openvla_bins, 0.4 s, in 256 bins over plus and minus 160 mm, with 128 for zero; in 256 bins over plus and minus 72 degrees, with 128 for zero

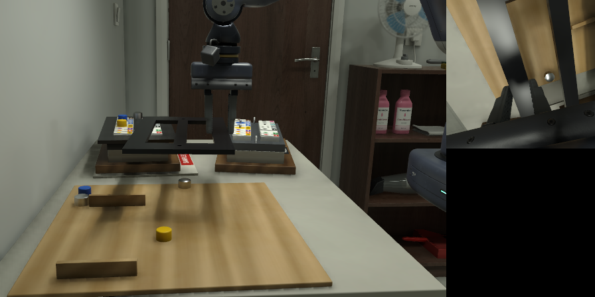R -6 -41 875, -2 97 23, -100 -1 -7, 30. Base. Camera 308, 2 -97 -23

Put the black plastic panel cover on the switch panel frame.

159 115 189 128 131 129 43 128 128 128
